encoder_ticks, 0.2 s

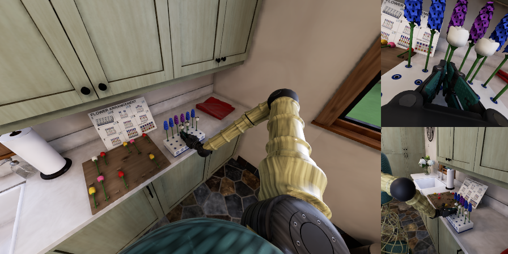R joints 104 61 29 117 -42 60 139, 751 -368 107, 98 13 -13, 13 -99 0, 5. Torso joints 830. Base. Camera 122 -46 769, 65 -41 -64, -53 -85 0
3228,2741,2381,3384,1566,2730,3632,5,830,0,0,2048

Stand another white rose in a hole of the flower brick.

3227,2740,2382,3383,1566,2730,3633,25,830,0,0,2048
